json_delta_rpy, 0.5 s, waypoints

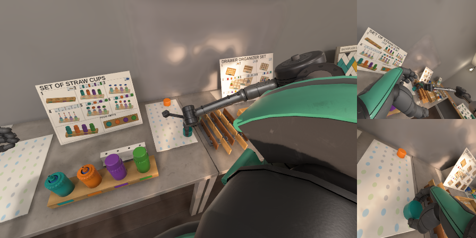R 393 -453 57, 0 0 -100, 55 -83 0, 42, tips 15 18 124, 24 75 125, 6 75 125, -10 41 57, -21 41 52. L 453 96 364, -60 -80 -6, -80 60 2, 82, tips 15 2 124, 21 -95 125, 4 -95 125, -12 -96 122, -27 -93 108. Base. Head -44 42. Camera 67 -58 612, 52 -52 -68, -70 -72 1

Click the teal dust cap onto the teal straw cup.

{"right": {"position": {"x": 0.3, "y": 0.1, "z": 20.7}, "rotation": {"roll": 0.0, "pitch": 0.3, "yaw": 0.4}, "grip": 0.29, "thumb": {"thumb_x": 3.0, "thumb_y": 34.9, "thumb_z": -11.1}, "index": {"index_x": -2.1, "index_y": -19.8, "index_z": -5.0}, "middle": {"middle_x": -0.5, "middle_y": -17.6, "middle_z": -5.9}, "ring": {"ring_x": -0.8, "ring_y": 0.7, "ring_z": -0.6}, "little": {"little_x": 0.4, "little_y": -0.2, "little_z": 0.2}}, "left": {"position": {"x": -0.2, "y": 0.3, "z": 0.4}, "rotation": {"roll": 0.0, "pitch": -0.2, "yaw": 0.0}, "grip": 0.85, "thumb": {"thumb_x": 0.1, "thumb_y": 0.1, "thumb_z": 0.0}, "index": {"index_x": -0.1, "index_y": 0.7, "index_z": -0.1}, "middle": {"middle_x": 0.1, "middle_y": -0.4, "middle_z": -0.1}, "ring": {"ring_x": 0.1, "ring_y": 0.4, "ring_z": -0.2}, "little": {"little_x": -0.8, "little_y": -3.6, "little_z": -1.7}}, "base": {"forward": -0.4, "left": -0.1, "turn_left": 0.0}, "head": {"pan": 0.1, "tilt": 0.0}}
